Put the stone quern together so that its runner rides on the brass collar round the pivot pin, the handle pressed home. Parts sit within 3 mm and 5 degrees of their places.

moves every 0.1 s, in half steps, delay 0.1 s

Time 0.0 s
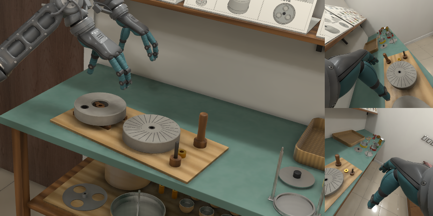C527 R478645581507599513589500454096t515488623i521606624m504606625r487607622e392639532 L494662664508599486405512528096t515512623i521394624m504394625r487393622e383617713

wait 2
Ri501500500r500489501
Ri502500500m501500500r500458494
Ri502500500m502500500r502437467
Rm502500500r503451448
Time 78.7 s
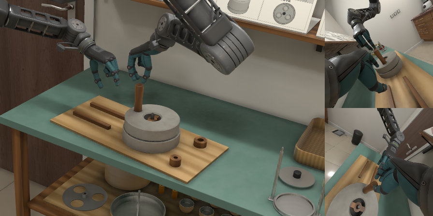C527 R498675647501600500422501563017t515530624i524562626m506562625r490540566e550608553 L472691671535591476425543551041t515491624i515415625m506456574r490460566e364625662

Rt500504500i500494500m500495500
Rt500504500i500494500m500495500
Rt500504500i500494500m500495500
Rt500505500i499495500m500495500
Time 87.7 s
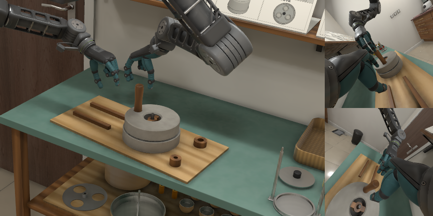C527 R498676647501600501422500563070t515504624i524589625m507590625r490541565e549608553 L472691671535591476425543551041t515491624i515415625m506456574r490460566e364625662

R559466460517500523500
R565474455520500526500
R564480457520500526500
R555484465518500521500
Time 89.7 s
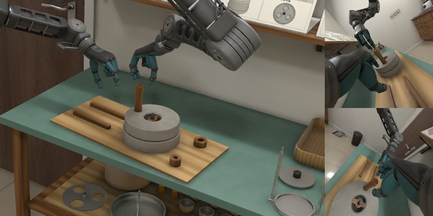C527 R500675645501600500422500563042t515518624i524576626m506575625r490541566e552605551 L472691671535591476425542551041t515491624i515415625m506456574r490460566e364625663

R490544503i500501500
R492540504
R496524505
R499508502
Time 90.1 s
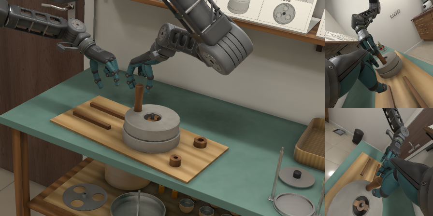C527 R498683647501600499422501563043t515518624i524577625m506576625r490541566e549609554 L472691671535591476425543551041t515491624i515415625m506456574r490460566e364625663

hold
Rt500505500i500495500m500496500
hold
Ri500495500m500496500
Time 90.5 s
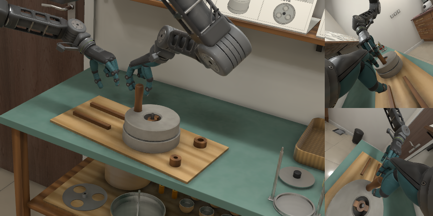C527 R498684647501600500422501563041t515519624i524575625m506575625r490541566e549610554 L472691671535591476425543551041t515491624i515415625m506456574r490460566e364625662

Rt500503500i500495500m500496500
Rt500503500i500496500m500496500
Rt500503500i500495500m500496500
Rt500503500i500495500m500496500
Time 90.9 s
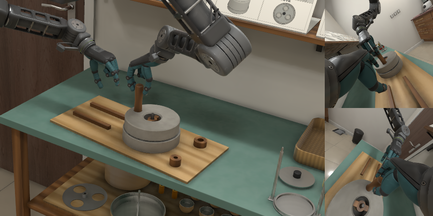C527 R498684647501600500422501563030t515524624i524569625m506569625r490541566e549610554 L472691671535591476425543551041t515491624i515415625m506456574r490460566e364625662

Rt500504500i500495500m500500501
Ri500501500m500501500
Rt500504500i500501500
Rt499500500i500497499m500498499
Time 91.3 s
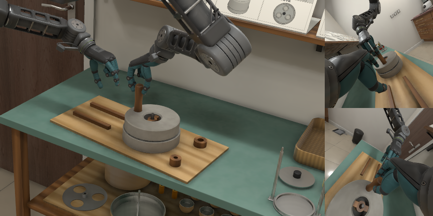C527 R498684647501600500422501563025t515527624i524566626m506568626r490541566e549610554 L472691671535591476425543551041t515491624i515415625m506456574r490460566e364625662

Rt500504499i499494499m500495499r500500498
Rt500506499i499494499r500500497
Rt501507498m500496499
Rr500500497
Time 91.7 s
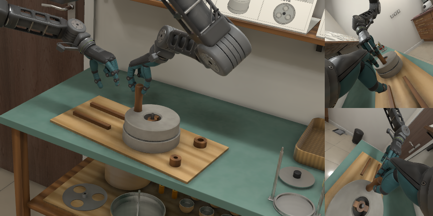C527 R498684647501600500422501563022t515529624i524565626m506567625r490541564e549610554 L472691671535591476425543551041t515491624i515415625m506456574r490460566e364625662

Rr500500497
Ri499495499r500500497
Rr500500497
R499500496
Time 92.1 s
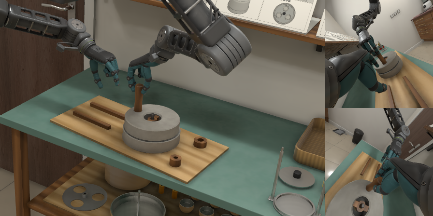C527 R498684647501600500422501563022t515529624i524565626m506567625r490541560e549610554 L472691671535591476425543551041t515491624i515415625m506456574r490460566e364625662

Rr500501497
R499500496m500496499
Rt501508498i500494498
Rt501509498m500495498r500501499
hold
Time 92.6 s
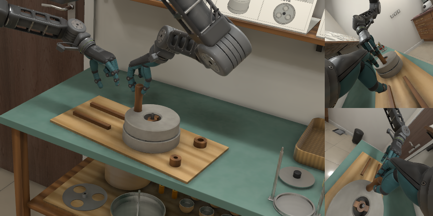C527 R498684647501600500422501563022t515529624i524565626m506567625r490542557e549610554 L472691671535591476425543551041t515491624i515415625m506456574r490460566e364625662

R499500497r499501499
Rt501510498
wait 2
Rt501505498i499497499m500497499
Rt500499500i500499500m500499500
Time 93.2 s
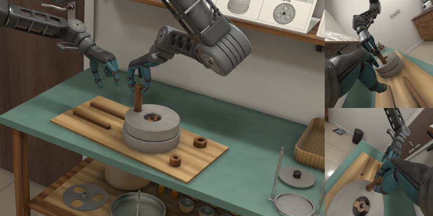C527 R498684646501600500422501563022t515529624i524565625m506567625r489543556e549610554 L472691671535591476425543551041t515491624i515415625m506456574r490460566e364625662

Rt500498500i500502500m500502500
Rt500496500i500504500m500504500
Rt500489500i500512500m500510500r500499503
Rt500478500i500522500m500523499r501498506
Ri500519500m500518500r501498506
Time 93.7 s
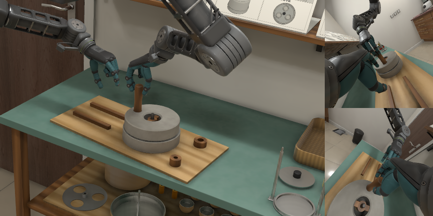C527 R498684646501600500422501563039t515521624i524574626m506575625r489542558e549610554 L472691671535590476425543551041t515491624i515415625m506456574r490460566e364625663

Rm500510500r500499505
Ri499503500m500501500r500499504
Rt500498500r500500503
Rr500500502
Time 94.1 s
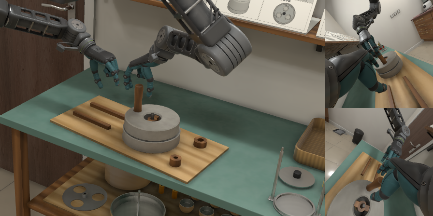C527 R498684646501600500422501563069t515505624i524589626m507590625r490540564e549610554 L472691671535591476425543551041t515491624i515415625m506456574r490460566e364625662

hold
R500498500
R500496500
R500486500
R500472500
